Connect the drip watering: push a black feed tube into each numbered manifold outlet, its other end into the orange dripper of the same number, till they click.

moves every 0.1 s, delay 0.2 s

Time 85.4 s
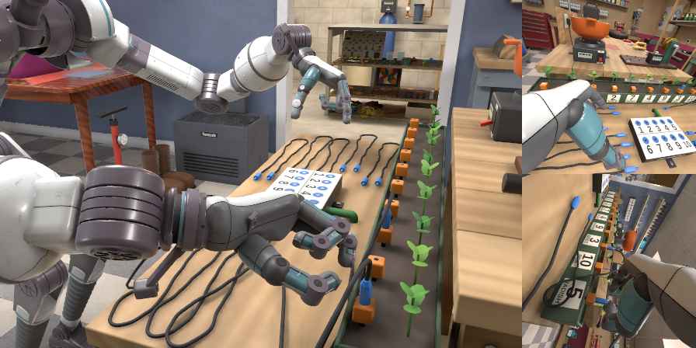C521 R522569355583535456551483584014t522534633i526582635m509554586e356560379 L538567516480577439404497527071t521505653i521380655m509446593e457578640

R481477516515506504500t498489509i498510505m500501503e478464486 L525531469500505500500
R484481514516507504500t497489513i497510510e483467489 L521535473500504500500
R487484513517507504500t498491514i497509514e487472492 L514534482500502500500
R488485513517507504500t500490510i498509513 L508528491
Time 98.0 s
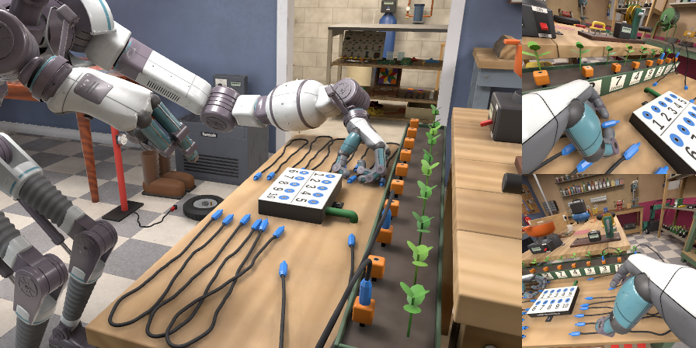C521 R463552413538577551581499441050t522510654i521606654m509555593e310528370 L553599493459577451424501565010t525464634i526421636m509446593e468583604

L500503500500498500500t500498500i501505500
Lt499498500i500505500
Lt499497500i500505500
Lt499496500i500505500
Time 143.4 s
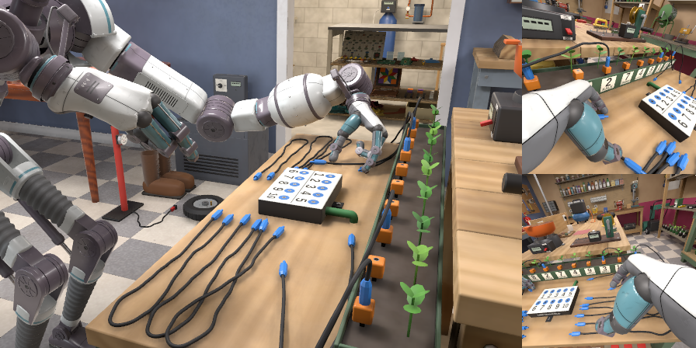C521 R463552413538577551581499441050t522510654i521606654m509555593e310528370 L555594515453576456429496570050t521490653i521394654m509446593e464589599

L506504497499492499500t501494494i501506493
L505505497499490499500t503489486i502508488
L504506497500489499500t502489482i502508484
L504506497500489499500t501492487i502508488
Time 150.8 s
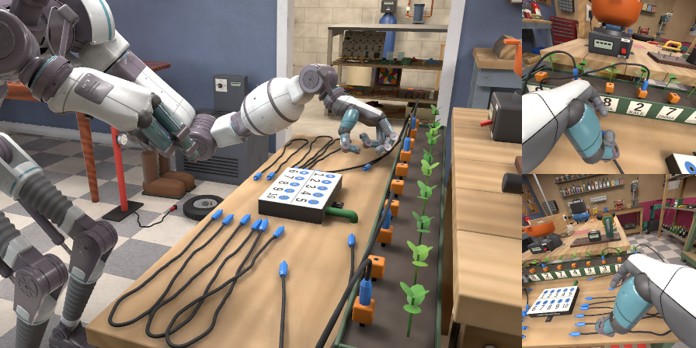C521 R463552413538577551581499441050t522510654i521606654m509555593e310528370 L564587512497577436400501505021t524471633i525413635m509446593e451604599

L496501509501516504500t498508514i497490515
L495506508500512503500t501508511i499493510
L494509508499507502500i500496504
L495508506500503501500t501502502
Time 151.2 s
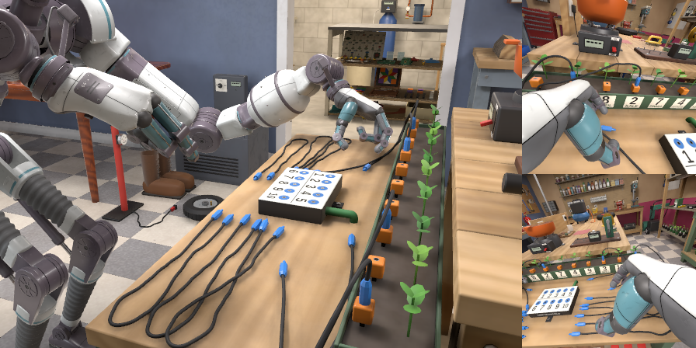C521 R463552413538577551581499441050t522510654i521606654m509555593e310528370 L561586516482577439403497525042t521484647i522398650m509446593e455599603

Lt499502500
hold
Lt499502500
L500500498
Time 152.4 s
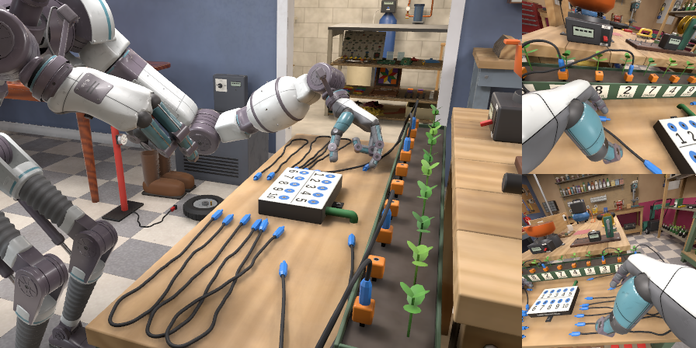C521 R463552413538577551581499441050t522510654i521606654m509555593e310528370 L557593514477577440405495531050t522491653i521394654m509446593e453601603

L507500510500505500500
L508500509500505500500
L505500506500503500500
hold
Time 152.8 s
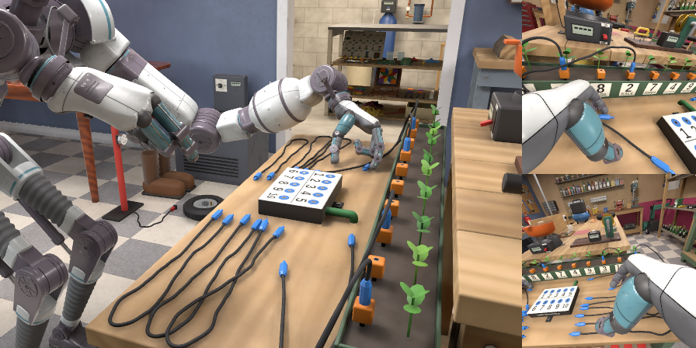C521 R463552413538577551581499441050t522510654i521606654m509555593e310528370 L558594516474577441407496536050t522491653i522394654m509446593e454600604

L500500501
hold
L501500500t500498499i500504497
L502502498t500494494i500507491
L504503495499499499500t502490486i502509486
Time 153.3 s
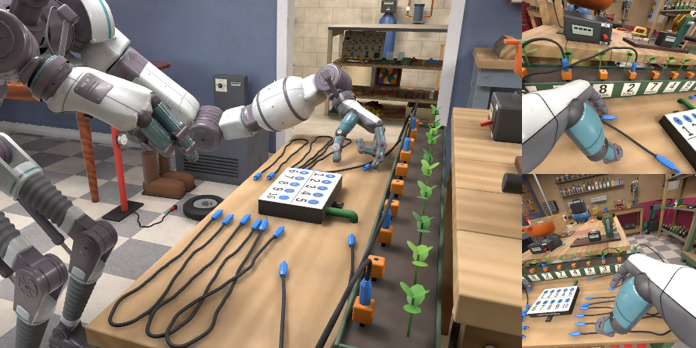C521 R463552413538577551581499441050t522510654i521606654m509555593e310528370 L560594518473577442408496538050t522491653i522394654m509446593e455599604

L505507493499499498500t503489482i503509485
L505509493499499498500t502492487i503508491
L505508495499499498500t500493494i501509496
L506505496499499498500i500503499
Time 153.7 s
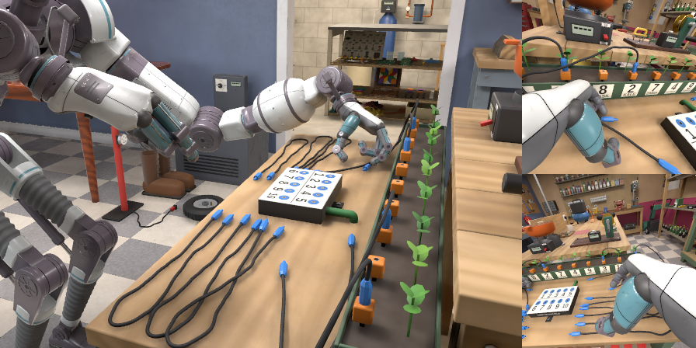C521 R463552413538577551581499441050t522510654i521606654m509555593e310528370 L561596516474577441407497537033t524479640i524406639m509446593e455599603

L507503497499499498500t500495499i500503499
L507502497t500498501
L505503499500499499500t501500499i501507499m500500499
L502505500t500500499i500501500m500500501
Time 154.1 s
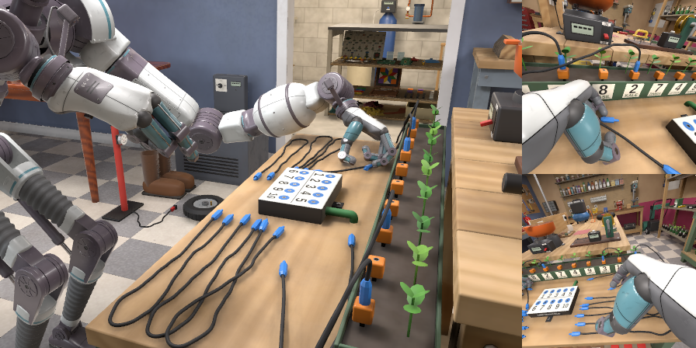C521 R463552413538577551581499441050t522510654i521606654m509555593e310528370 L564598514477576440407500536022t524472634i525413635m509446593e455600601

L500505500t500497499m500500501
Li500503499m500500501
Lt500493498i501509497m500500497
Lt501488496i502514495m500500496
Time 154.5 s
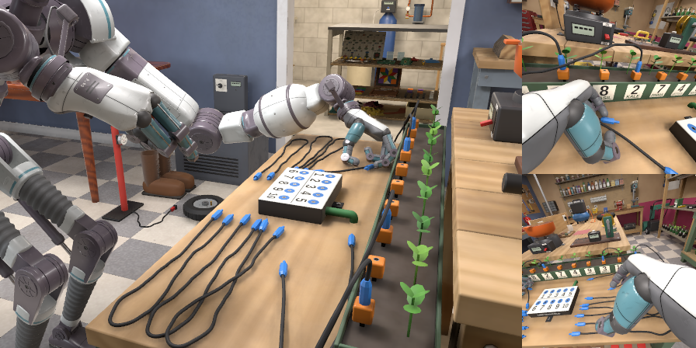C521 R462552413538577551581499441050t522510654i521606654m509555593e310528370 L565599514479577439406502535019t524470633i525415635m509446592e455600600

Lt501489497i502511497m500500496
Lt500504502i499491503m500499503
Lt499508503i498487504m500500504
Lt499510504m500499507
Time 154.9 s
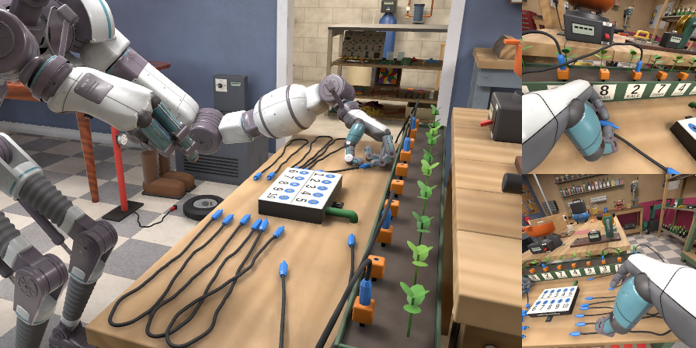C521 R463552413538577551581499441050t522510654i521606654m509555593e310528370 L565599514479577440406502535004t525460630i527426632m509446588e455600600

Lt499508503i499498501m499499506
Lt500501501i500502500
Lt500498499m500498503
Li500502499
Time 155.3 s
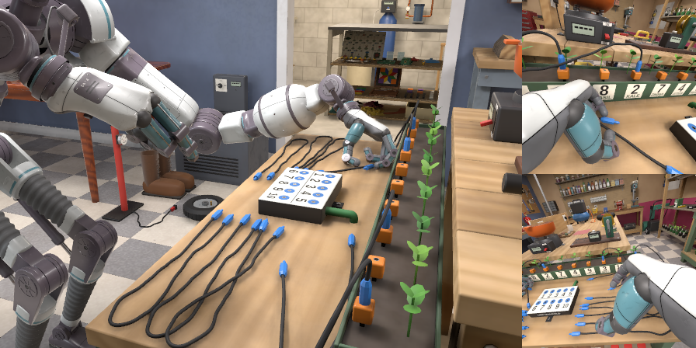C521 R462552413538577551581499441050t522510654i521606654m509555593e310528370 L565599514479577440406502535019t524469634i525414636m509446593e455600600

L500502500500496501500t500497499i500500499m500499499
L501501499500489501500t500496500m500500498
L501500499500484501500
L500499498500482500500t500497500
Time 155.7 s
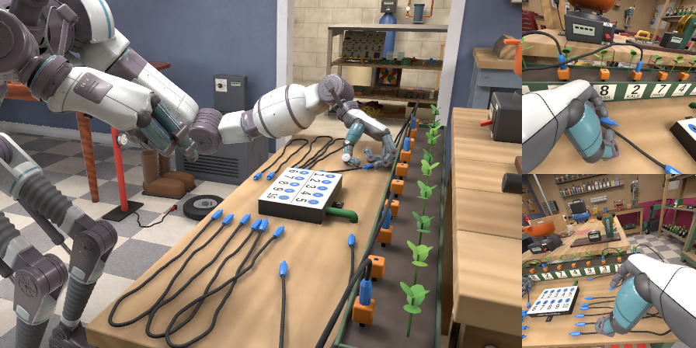C521 R463552413538577551581499441050t522510654i521606654m509555593e310528370 L565599514480577439406502533016t524467633i525416635m508445595e454600601

L500499499500486500500
L500501499
L501502500500498500500t500499500
Lt500499500
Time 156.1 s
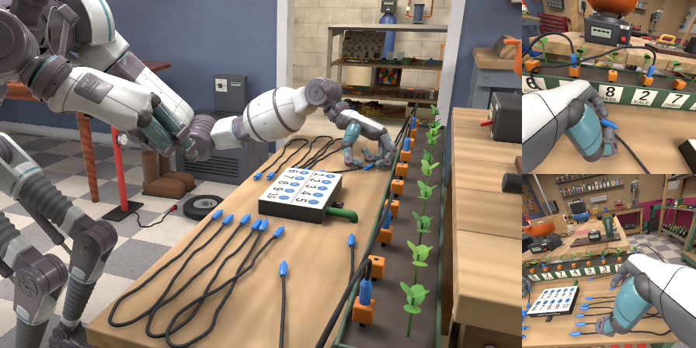C521 R463552413538577551581499441050t522510654i521606654m509555593e310528370 L566599513494577436401501511013t524464633i525415635m508445593e449605600

L500501500t500498500
hold
hold
hold
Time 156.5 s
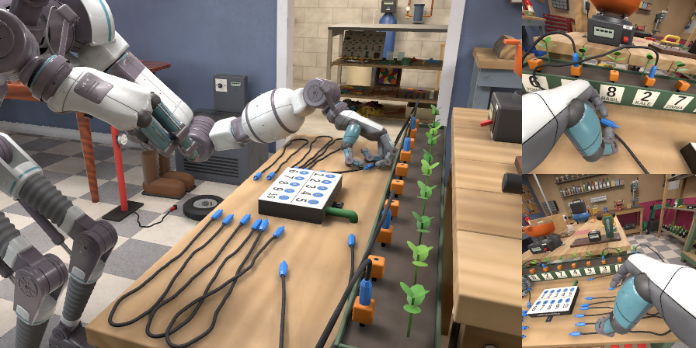C521 R463552413538577551581499441050t522510654i521606654m509555593e310528370 L566599513495577436400501509012t524463633i525415635m508446593e449606599

L500500500
L500497500
L500494499
L500492499t500503499
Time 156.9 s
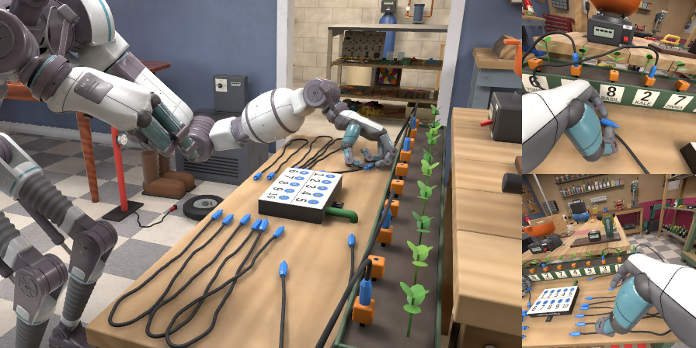C521 R463552413538577551581499441050t522510654i521606654m509555593e310528370 L566599513495577436400501509011t525462634i525415635m508446593e449606599

L500490500t500501499i500503499m500500499
L500490500t500502500i500501500m500501500
L500489500t500497501i501504501m500500501
L500490500i501504501m500500501
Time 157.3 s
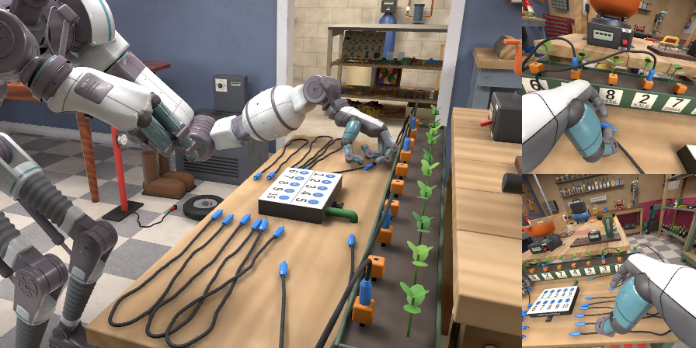C521 R463552413538577551581499441050t522510654i521606654m509555593e310528370 L566596513495577436400501509012t524463633i526416635m508446593e450605599

L500491500i501505500
Lt500499500i500505500
Li500505500
Lt500498499i500505500
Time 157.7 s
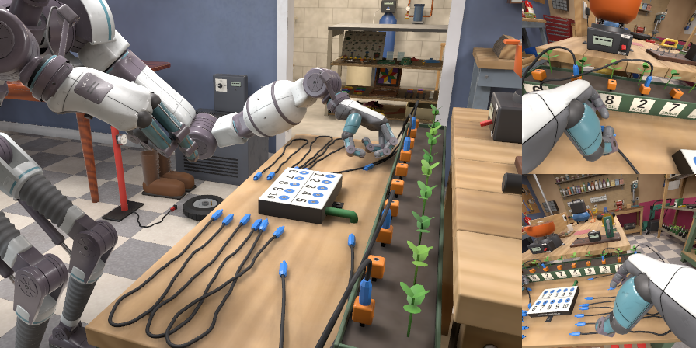C521 R463552413538577551581499441050t522510654i521606654m509555593e310528370 L566592513495577436400501509007t524461634i527421635m508446593e452604599

Lt500497500i501505500
Lt500497500i501505500
Lt500496500i501505500
Lt499496500i500505500
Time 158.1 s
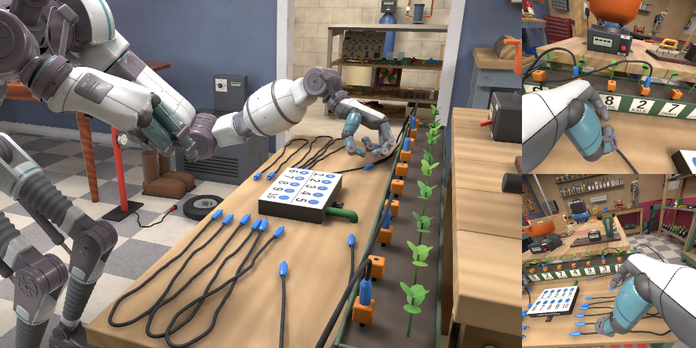C521 R463552413538577551581499441050t522510654i521606654m509555593e310528370 L566591513495577436400501509002t524459633i527427635m509446593e452603599

Lt500496500i500505500
L500499501t500501500i499496500
L501493503t500505500i499491500
L502487505t500509500i499488500
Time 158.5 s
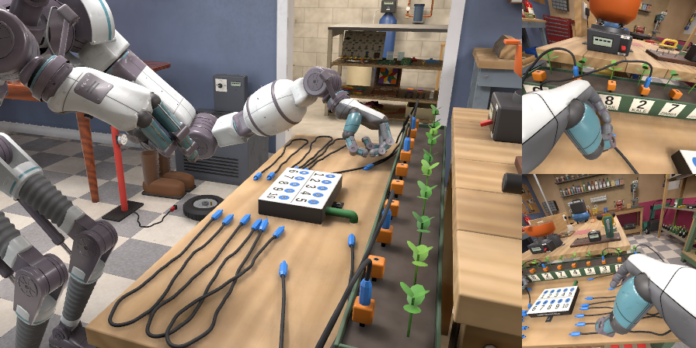C521 R463552413538577551581499441050t522510654i521606654m509555593e310528370 L566591513495577436400501509000t524454634i528433636m509446593e452603599

L502493508500497500500t500510501i499489500
L501505510500493500500t500509501i499492500
L501514509500493500500t500505500i499495500
L502514506499496500500t500502499
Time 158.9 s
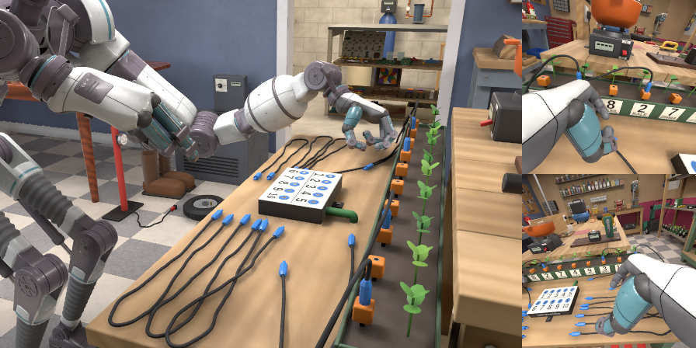C521 R463552413538577551581499441050t522510654i521606654m509555593e310528370 L567588515496577436400501507008t524462634i526421635m509446593e453602600

L501510503
L500504501500499500500
hold
hold
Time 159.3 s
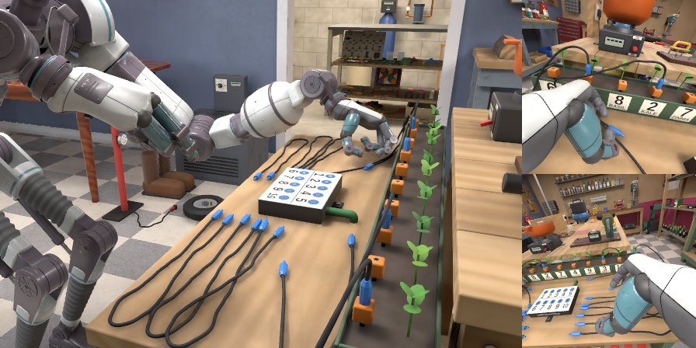C521 R463552413538577551581499441050t522510654i521606654m509555593e310528370 L568593518500576435400501500016t524467633i525416636m509446593e449606601

L500504492501501500500
L499509484
L499511486
L500511494
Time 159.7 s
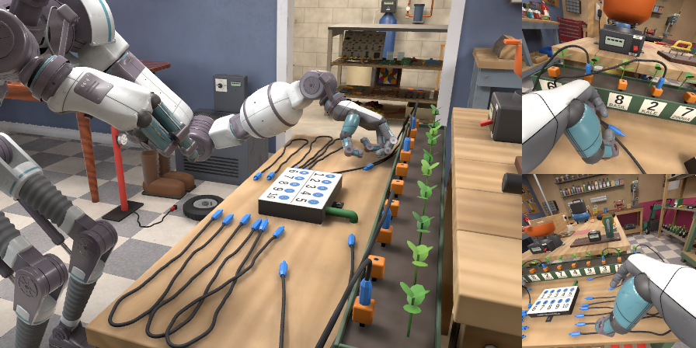C521 R463552413538577551581499441050t522510654i521606654m509555593e310528370 L568594517501577436400501500016t524467633i525416636m509446593e449606600

L500510499
L500509500
L500506500
Lm500500499
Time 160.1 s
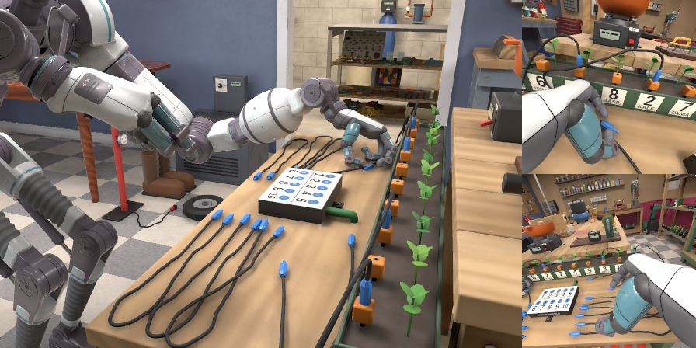C521 R463552413538577551581499441050t522510654i521606654m509555593e310528370 L567598513500577436400501501016t524467633i525416636m509446593e448607598

hold
Lt498501501
L500504499t498499501i500502500
L501502499t499496501i501505500
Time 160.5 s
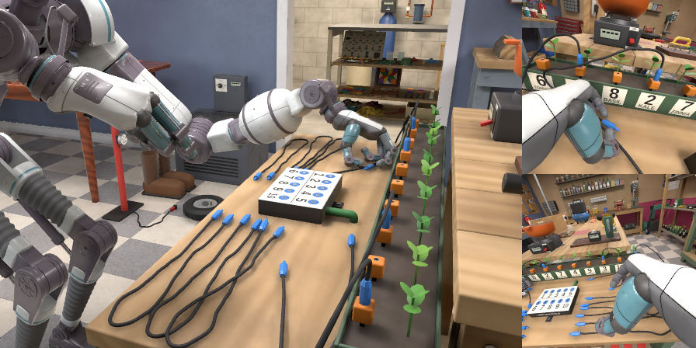C521 R462552413538577551581499441050t522510654i521606654m509555593e310528370 L567599514501577436400501501016t525467633i525416636m508446593e448607598

L501500498500499501500i501505500
L501502498t499501500i501505500
L501504499i500505500
Li500505500
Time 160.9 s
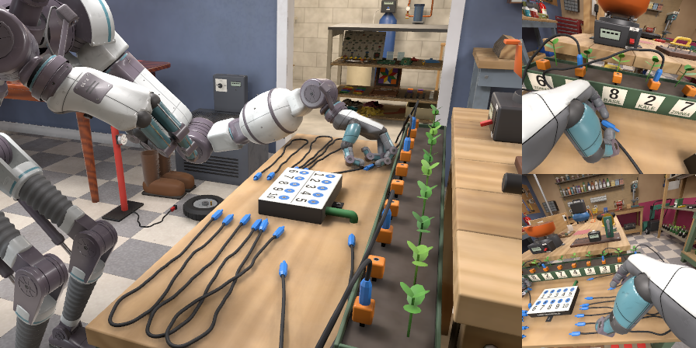C521 R463552413538577551581499441050t522510654i521606654m509555593e310528370 L567598513500577436400501500012t525465634i526420636m508446593e448607598

Li500505500
Lt499501500i500501499
Lt499496500i501504498m500500499
Lt500492498i502508496m500500496
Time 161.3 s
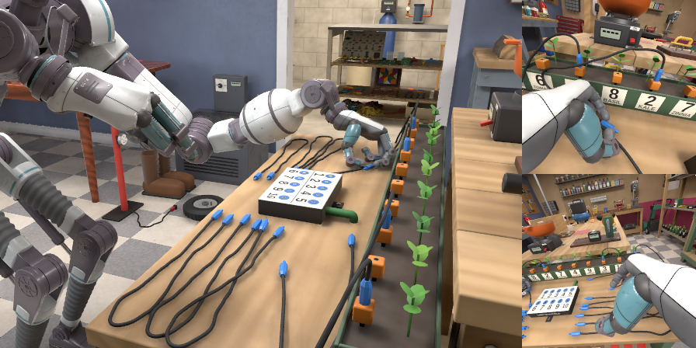C521 R463552413538577551581499441050t522510654i521606654m509555593e310528370 L568599513501577436400501500010t525466632i527426636m509446592e448607597

Lt500489497i502510495
Lt500490497i501508496m500500496
Lt500491497i501508497m500500496
L500499500m500500496
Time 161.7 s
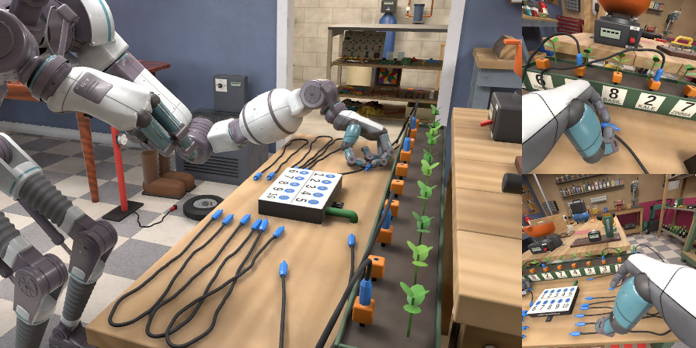C521 R462552413538577551581499441050t522510654i521606654m509555593e310528370 L568599513500577436400500500002t526461632i528431633m509446589e448607597

L500497500t500490497i502509497m500500496
L501494500t499491497m500500496
L501491500t499494498i500506498m500500496
L500489500t500495499
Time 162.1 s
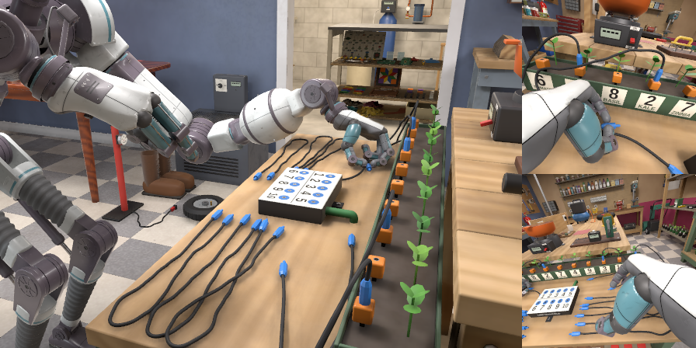C521 R463552413538577551581499441050t522510654i521606654m509555593e310528370 L568599513500577436400500500001t526460632i528432634m509446584e448607597

L500489500m500499498
L500489500
L500489500m500499499
L500493500
